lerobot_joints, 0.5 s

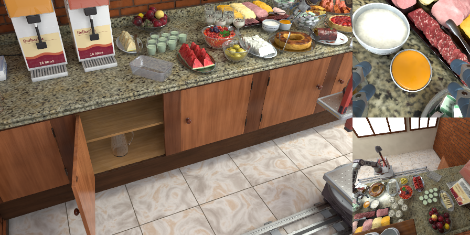R joints 13 35 74 36 42 6, 1095 -74 1009, 60 27 -75, 67 -67 30, 109, tips 18 -63 147, 18 62 147, -18 62 147, -18 -63 146. Torso joints 274. Base. Camera -733 1656 1883, 72 -31 -62, -40 -92 -1
{"j1.pos": 12.6, "j2.pos": 34.5, "j3.pos": 74.3, "j4.pos": 35.8, "j5.pos": 41.9, "j6.pos": 5.5, "grip.pos": 87, "thumb_x.pos": 18.4, "thumb_y.pos": -62.7, "thumb_z.pos": 146.8, "index_x.pos": 18.4, "index_y.pos": 62.5, "index_z.pos": 146.9, "middle_x.pos": -18.4, "middle_y.pos": 62.5, "middle_z.pos": 146.9, "ring_x.pos": -18.4, "ring_y.pos": -62.6, "ring_z.pos": 146.4, "t1.pos": 274.3, "forward.pos": 0.0, "left.pos": 0.0, "turn_left.pos": 0.0}

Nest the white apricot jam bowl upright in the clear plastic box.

{"j1.pos": 11.2, "j2.pos": 42.0, "j3.pos": 70.5, "j4.pos": 37.7, "j5.pos": 38.1, "j6.pos": 3.7, "grip.pos": 86, "thumb_x.pos": 18.4, "thumb_y.pos": -62.0, "thumb_z.pos": 147.1, "index_x.pos": 18.4, "index_y.pos": 62.6, "index_z.pos": 146.8, "middle_x.pos": -18.4, "middle_y.pos": 62.6, "middle_z.pos": 146.8, "ring_x.pos": -18.4, "ring_y.pos": -62.4, "ring_z.pos": 146.9, "t1.pos": 274.3, "forward.pos": -0.1, "left.pos": 0.2, "turn_left.pos": 0.0}
